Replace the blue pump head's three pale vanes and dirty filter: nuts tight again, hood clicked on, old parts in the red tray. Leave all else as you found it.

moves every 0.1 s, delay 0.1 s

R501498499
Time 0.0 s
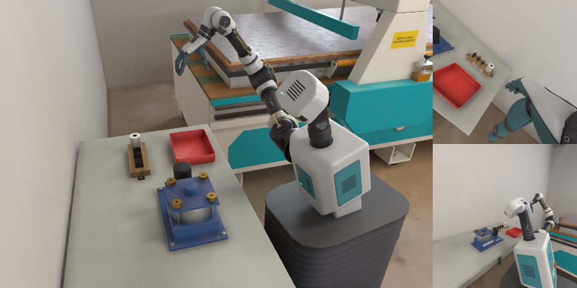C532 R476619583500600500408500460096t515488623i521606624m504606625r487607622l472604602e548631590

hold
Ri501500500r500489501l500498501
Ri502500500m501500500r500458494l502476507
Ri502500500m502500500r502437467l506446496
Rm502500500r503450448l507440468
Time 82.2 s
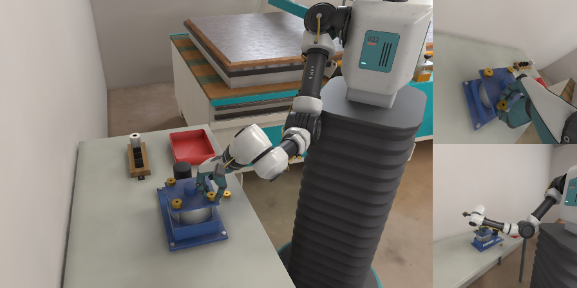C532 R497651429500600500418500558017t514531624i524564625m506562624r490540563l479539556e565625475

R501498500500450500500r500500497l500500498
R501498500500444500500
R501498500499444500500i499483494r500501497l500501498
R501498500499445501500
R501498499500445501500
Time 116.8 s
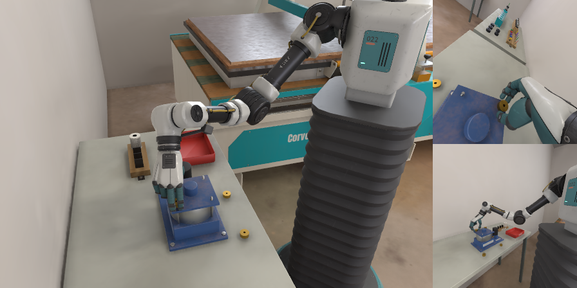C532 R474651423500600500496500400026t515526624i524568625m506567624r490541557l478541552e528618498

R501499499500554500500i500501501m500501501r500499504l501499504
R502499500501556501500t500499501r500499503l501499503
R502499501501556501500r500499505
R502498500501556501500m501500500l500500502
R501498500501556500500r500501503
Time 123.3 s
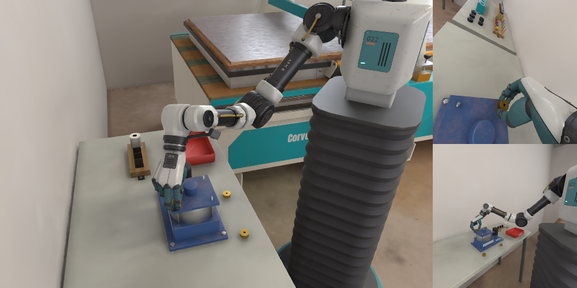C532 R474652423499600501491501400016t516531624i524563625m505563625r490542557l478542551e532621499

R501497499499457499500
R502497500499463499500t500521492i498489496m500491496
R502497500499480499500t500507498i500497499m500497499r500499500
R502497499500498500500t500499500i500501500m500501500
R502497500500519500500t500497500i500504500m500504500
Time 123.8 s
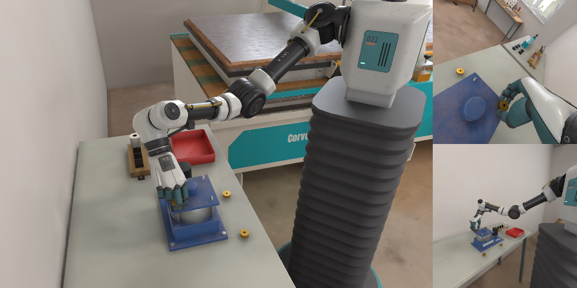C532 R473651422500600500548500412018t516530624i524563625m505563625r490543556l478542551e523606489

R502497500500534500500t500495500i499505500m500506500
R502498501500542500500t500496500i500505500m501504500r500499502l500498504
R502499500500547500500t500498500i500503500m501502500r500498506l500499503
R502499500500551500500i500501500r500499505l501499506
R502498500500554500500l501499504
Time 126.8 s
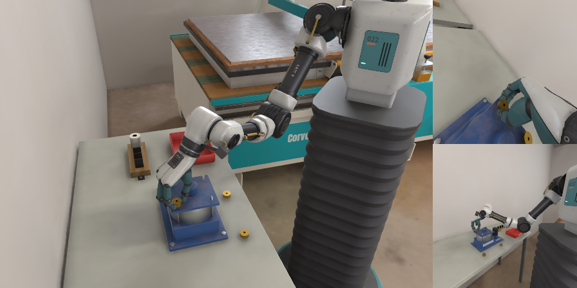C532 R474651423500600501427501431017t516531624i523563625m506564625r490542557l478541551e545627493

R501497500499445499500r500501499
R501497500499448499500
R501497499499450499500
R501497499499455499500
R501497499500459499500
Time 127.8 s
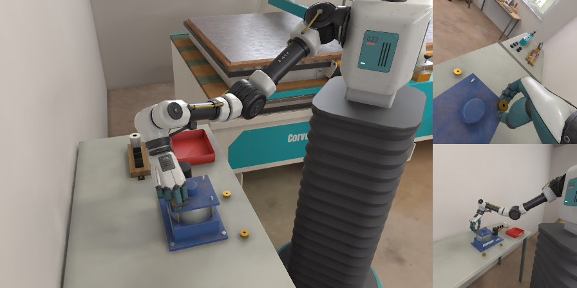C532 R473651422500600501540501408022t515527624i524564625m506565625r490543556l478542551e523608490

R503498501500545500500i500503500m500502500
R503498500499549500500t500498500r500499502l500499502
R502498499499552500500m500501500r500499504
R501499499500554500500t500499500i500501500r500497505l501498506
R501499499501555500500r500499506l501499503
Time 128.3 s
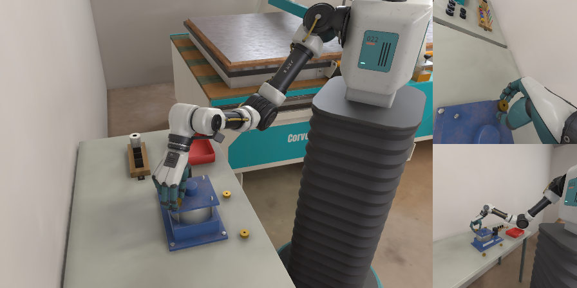C532 R474651423500600500454500411028t515525624i524568625m506568625r490541559l478541553e535624499

R502499500501556500500r500500504l501498503
R502498500501556501500r500501503l501499503
R501498500501556501500r500500502
R501498499501556500500r500500502l500500502
R501499500501555500500t500503500i500498500m500499500
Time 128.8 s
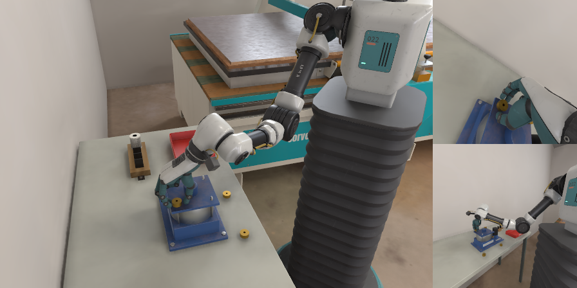C532 R474651423500600499400500495029t515524624i524569625m506569625r490540565l479539558e550625484

R502498500501551500500t500505500i500495500m500496500r500500501l500500501
R502498500501544500500t500505500
R502497500501539500500t500505500i500495500m500496500
R502497501501526500500t500499500i499500500m500496500
R502497501500509500500t501509498i499495499m500496499r500500499l500500499
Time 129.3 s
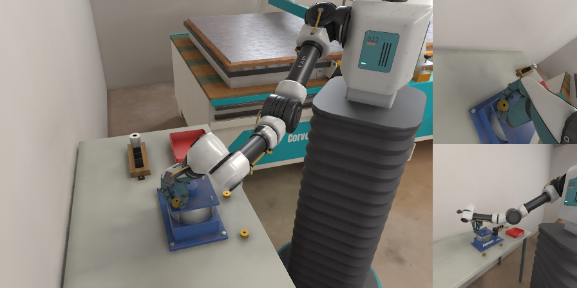C532 R473651422500600500431500573021t514528625i524565626m506565625r490540566l479539560e545605464

R502498501500489500500t503522492i498489496m500492496r500500497l500500498
R502498501500472500500t504524491i499488496m499491496l501500497
R502498501500462500500t503524492i498487496m499491497r500500497l501501497
R501498501500455500500m500491496r500500497
R501498500500448500500t502524491i498485495m500490496r500500497l501501498
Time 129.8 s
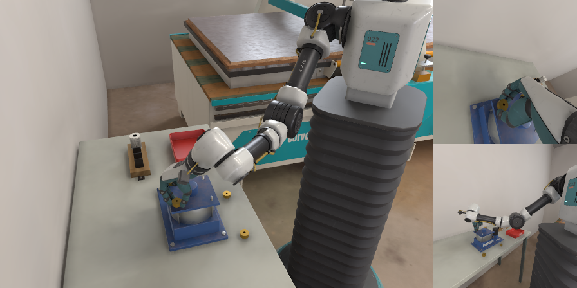C532 R474651422500600500408500538018t516531624i524565625m506563625r490540562l479539556e549615471

R501498500499445500500t502527489i498483494m500489495r500500497l500500498
R501498500499445500500t502522492i498486496m500491497l500500498
R501498500500444500500t502524491i498485495m500491496r500501497l500500498
R501498500500444500500t503527489i497484494m500489495l500501498
R502498499500444500500t504530487i497482494m499487494r500501498
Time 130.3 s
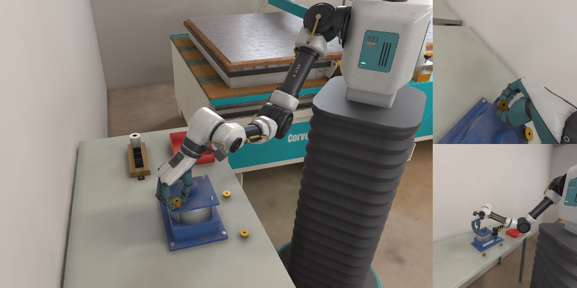C532 R473651423500600501420501441017t515531624i524564625m506563625r490541558l479540553e546627491

R502498499500444500500t504532486i497482493r500501498l500501499
R502498500499446500500l500501499
R502498500499449499500r499501499
R502497499500453499500
R502498499500456499500
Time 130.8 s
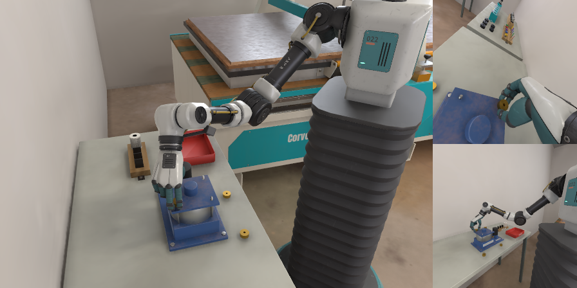C532 R473651423500600501506501400016t515532624i525564625m505562624r490542556l478542551e530619499

R502497499499461500500t503526490i497486495m500490496
R503497500499476500500t501510497i499495499m500496499
R503497500500494500500t500499500i500501500m500501500
R503498500500515500500t499498500i500503500m500503500
R503498500500532500500t500497500i500505500m500505500
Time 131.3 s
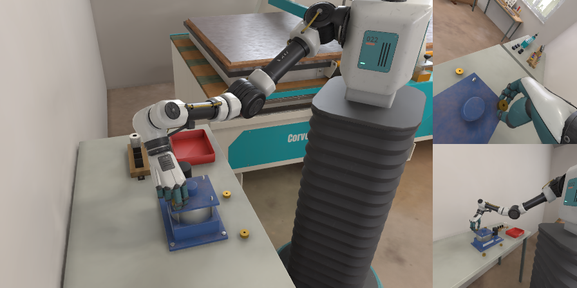C532 R473651422500600500545500411021t515528625i525565625m505563625r490542556l478542551e523607489

R503498501500541500500t500498499i500504500m500504500
R502498501500546500500m500502500
R502499500500550500500t500498500r500500501l500500501
R502499499500553500500m501501500r500500503l501498503
R501499500500555500500r500499503l501498505
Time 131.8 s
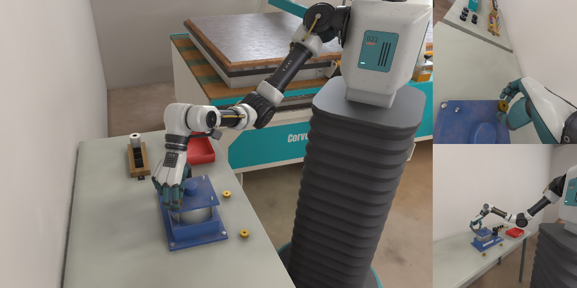C532 R474651422501600500456500410029t514524624i525569625m505567625r490542557l478541552e537625499

R501499500501556501500i499500500m501501501r500498507l500499503
R501499500501556501500t501501500m500501501r500499505
R501498500501556501500l500500502
R501499501501556500500r500500502
R502499500501556500500r500500502
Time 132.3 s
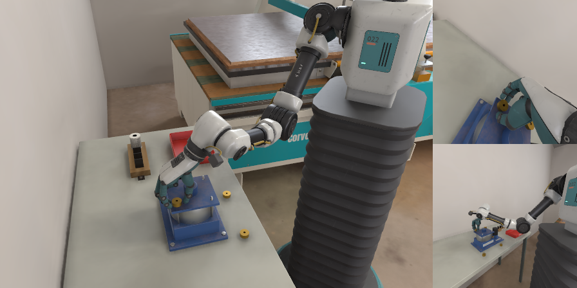C532 R474651422501600499402500482029t515525624i524569625m506569625r490541564l478540556e549626486

R502498500502555500500l501500502
R502497500502549500500r500500501
R501497500501542500500
R501498501501534500500t500505500i500495500m500495500l500499501
R502497501501519500500
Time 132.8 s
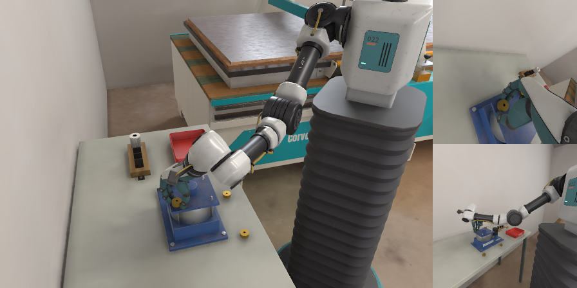C532 R473651422500600500428500570027t515526624i524568625m506568626r490540566l479539559e546606465

Ri500495500m500494500
R502498501i500495500m500499499
Rt500508498i499496499m500495498
Rt502521493i498491497m500489495r500500497l501501498
Rt503528489i498488495m500486494
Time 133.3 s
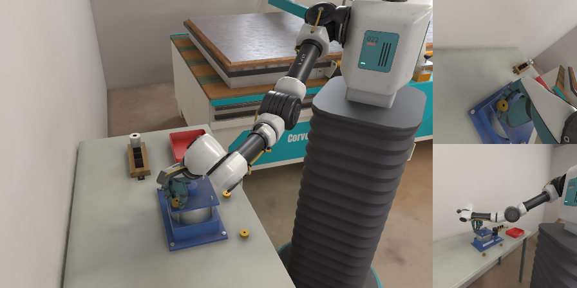C532 R473651422501600500432500573019t516530624i523563625m506564625r490540565l479539559e545604464

R502498501500495501500t502522492i499490496m500489495r500500497l501501497
R502498501500480501500r500500497
R501497501500467500500l500500498
R501497501499459500500t501522492i498489497m499488495r500500497l500500498
R501498500499451500500t500521493i498490497m499489496l500500498
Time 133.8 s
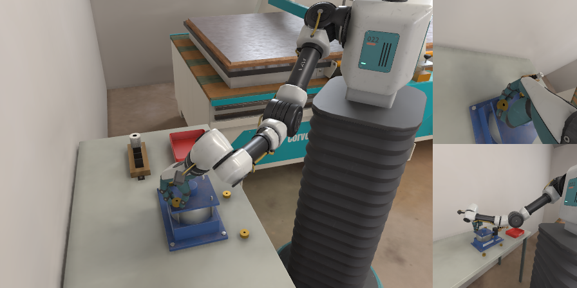C532 R474651422500600500411500546018t517531624i524563625m507564625r490540561l479540555e548613469

R501498500500446500500r500501497l500501498
R501498500500444500500l500501498
R501498500500444501500t501523491i498489496m500488495r500501497l500501498
R502498500500444501500t502526490i498487496m499487494r500501498l500501498
R502498500500444500500t502529488i498486495m499485493
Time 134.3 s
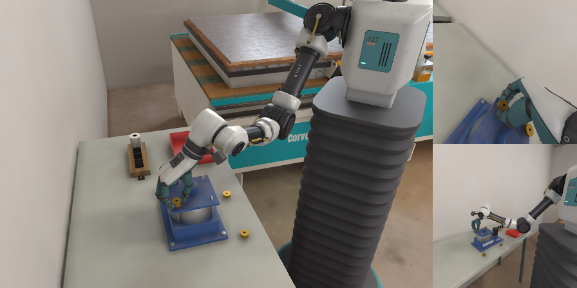C532 R474651422500600501414500450018t516531624i524563625m506564625r490541557l478541552e548627489

R501498500500444499500t502530487i498485495m499484493r500501499
R501498500499446499500r500501499
R502498500499447499500t503530487
R502498500500450499500
R501498500500455499500
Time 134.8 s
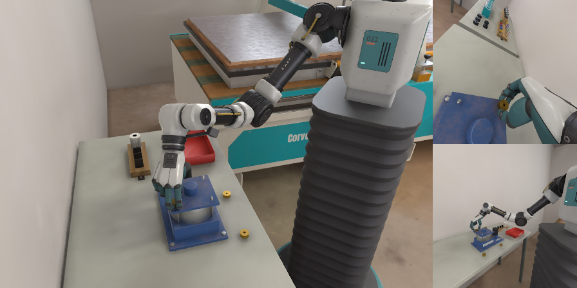C532 R474651423499600501498501400016t514531624i524562625m505563625r490543556l478542551e531620499

R501498500500459499500
R502497500499468500500
R503495500499483500500
R503492500
R502490500
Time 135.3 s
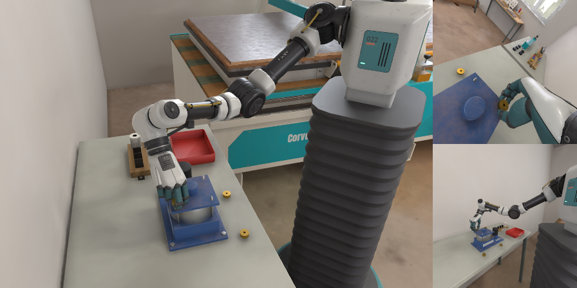C532 R473650423500600500550500414017t514531624i524562625m505563625r490543556l478542551e523606489

R502491500
R502494500
hold
hold
Rt505529487i497485494
hold
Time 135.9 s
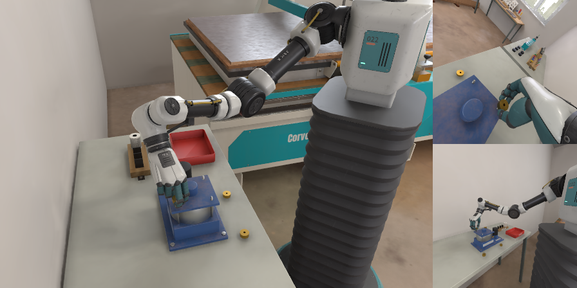C532 R474648422500600500550500413016t514532624i524563625m505563625r490543556l478542551e522606488

R502495501
R501492501
R496491506500505500500
R489491514500511500500
R480494524500518500500
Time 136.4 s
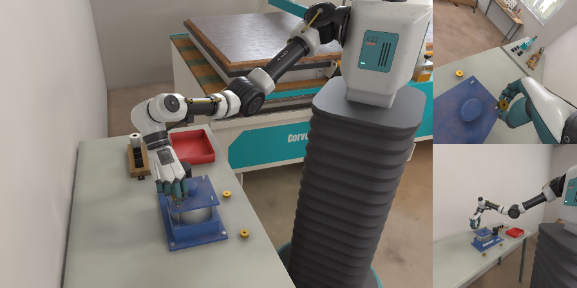C532 R473646423500600500547500412016t515532623i525563625m505563625r490543556l478542551e522606490

R472498530500524500500
R468510534500529500500
R467523536500532500500
R468535535500534500500
R470542531500535501500
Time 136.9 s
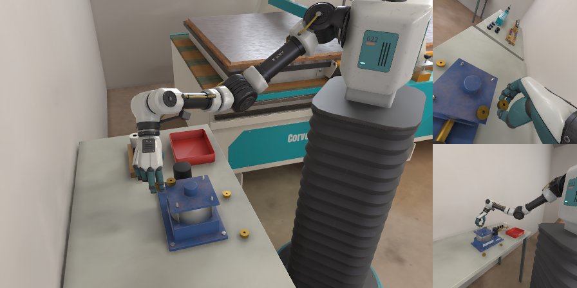C532 R455653441501600500496500400016t515532623i525563625m505563625r490543556l478542551e519612511

R476546526500534501500
R481549521500533501500
R489543514500527501500
R496534507500520501500
R500523502500512501500
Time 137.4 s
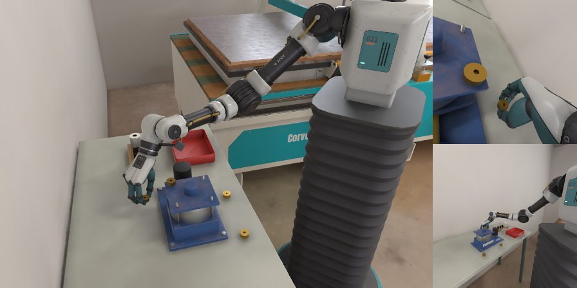C532 R444675452501600499446500416016t515532623i525563625m505563625r490543556l478542551e524618514

R502514500
R502506500
R502501500501500501500i496484494
hold
hold
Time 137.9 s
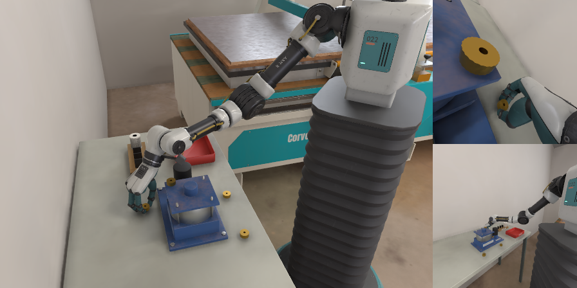C532 R443683453500600500437500422016t515532623i524563625m505563625r490543556l478542551e526620511

hold
hold
hold
R501497499
hold
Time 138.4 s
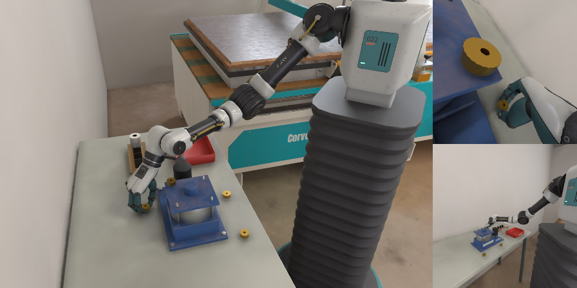C532 R443683452500600500437500422017t516531624i523563625m505563625r490543556l478542551e526620511

hold
hold
R502498501t501517495i499491497m501492497
Rt500502500i500499500m500499500
Rt500498500i500502500m500502500
R501498500500501500500t500497500i500504500m499504500
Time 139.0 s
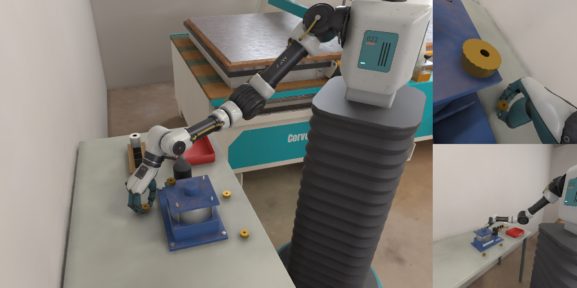C532 R443683452500600500437500422019t516530624i523564625m505564625r490543556l478542551e526620511

Rt500494500i500506500m500506500r500499502l500499501
Rt500494500i500506500m501506500r500499504l500499504
Rt499496500i501502500m501503500l500499503
R502492501m501500500r500499506l501499505
R502483501
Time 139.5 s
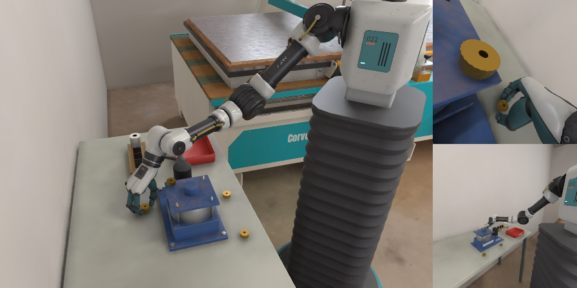C532 R443683452500600500436500423033t516523624i523571625m506571625r490542559l478541554e526620511

R503472501500504500500r500499505l500500503
R505463499500511500500r500500502l500500502
R511454498500518500500r500500502
R518445495500523500500
R525444493500524500500l501499501
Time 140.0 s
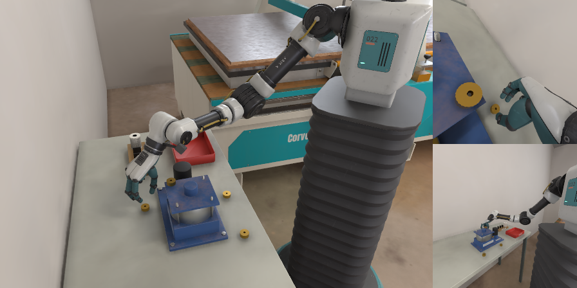C532 R445668452500600500425500433032t515523624i524570625m506570625r490541565l478540558e527622517

R531449491500524499500
R532463490500520499500
R531477490500517499500
R528492491501513499500
R524503493501511499500
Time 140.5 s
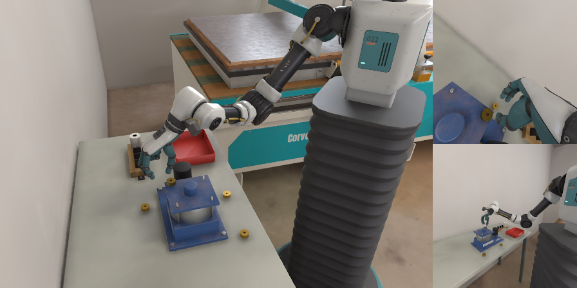C532 R460645447500600499405499468032t515523624i524570625m506570625r490540566l479539559e534626511

R516509495501507500500
R508511498500503500500
R503510500
R501508501m500499500
R501505500t500511500i500490500m500495500
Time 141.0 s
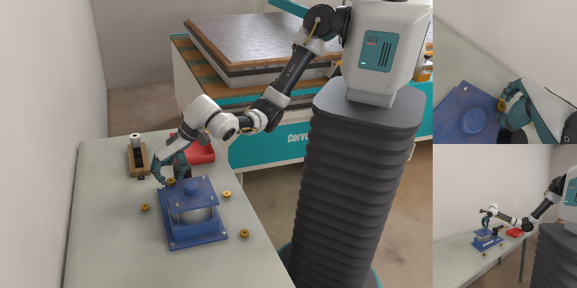C532 R467650445500600500402500479032t515523624i524570625m506570625r490540566l479539559e542630507

R501502500
Rt500504500i500495500m500495500
R501499500t500498500m500495500
Rt501507498i499495499m500497499
Rt502521494i498489497m500493497r500500498l500501498
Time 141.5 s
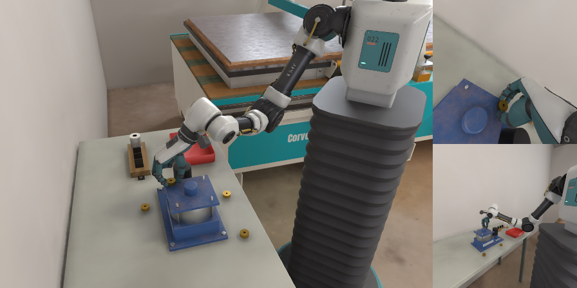C532 R467652445500600500402500479022t515527625i524564626m506564626r490540566l479539559e542630507

Rt503527491i498487496m500491495r500500497l500500497
Rl501500497
R501498500500495500500t502525491i498487496m500490496r500500497l501500498
R501498500500474500500t502525491r500500497l501501498
R501499500500455500500t502526491i497486495m499489496l500500498
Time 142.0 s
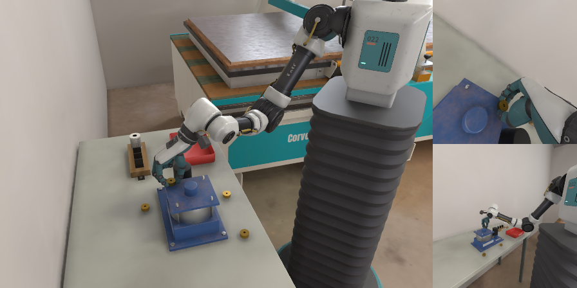C532 R467652445500600500403500476018t515530624i524562626m506563625r490540563l479539556e542630508

R501499501500447500500t503528489i497486495m499488495r500500497l500500498
R501498501500446500500t504532487i497484494m499486494l500500498
R501499500500450500500t504533486i497483494r499500497l500501498
R501498500499452500500i497483493r499501498l500501498
R501498500499453500500
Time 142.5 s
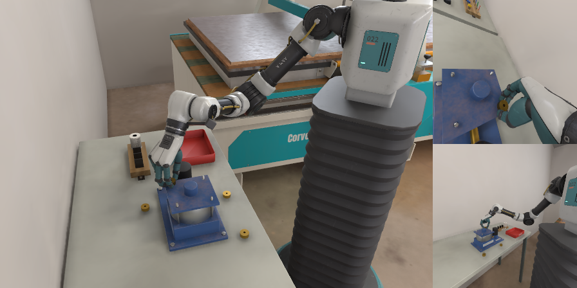C532 R467652445500600501459501409017t515530624i524561626m506563625r490540559l479540553e527622525

R500499500500453500500t504531487i497484494r500501499l500501499
R500499500500454500500t503529488i497485494m499488494r500501499
R500499499500456499500t503528489i497485495m499488495l500501499
R500499499500458499500r500501499
R501498499500467500500t501514496i498492498m500494498
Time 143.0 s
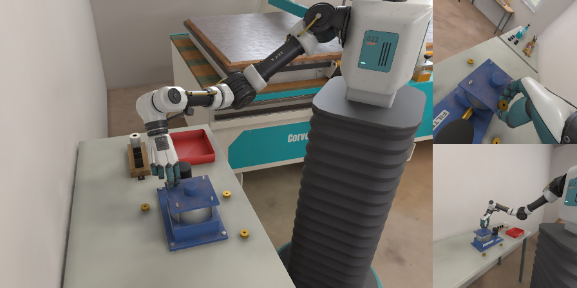C532 R467652446500600500548500412017t516530624i525562626m506563625r490542557l478542551e517608506

R502498499t499500500i500499500m501500500r500499500l500500501
R502499500500506500500t499498500i500502500m500502500r500499501
R501499500500526500500t499497500i500504500m500504500
R502499501500538500500t499496499i499507499m500506500r500499502l501499502
R503498501500543500500t499496500i499506499m500504500r500500504l500499502
